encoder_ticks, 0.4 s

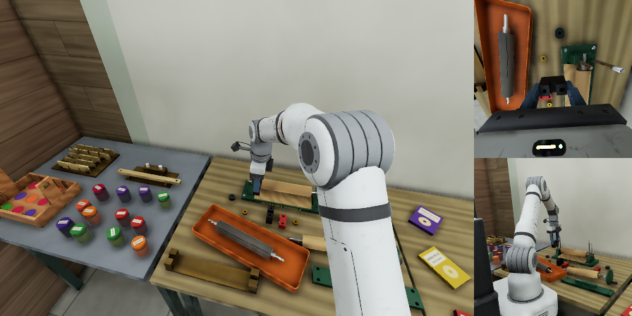R joints -38 37 86 0 57 115, 535 366 154, 0 0 -100, 98 21 0, 52. Torso joints 481. Camera 0 188 728, 70 34 -63, 44 -90 0
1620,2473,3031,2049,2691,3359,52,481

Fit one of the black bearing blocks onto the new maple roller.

1625,2549,2760,2048,2887,3355,41,481
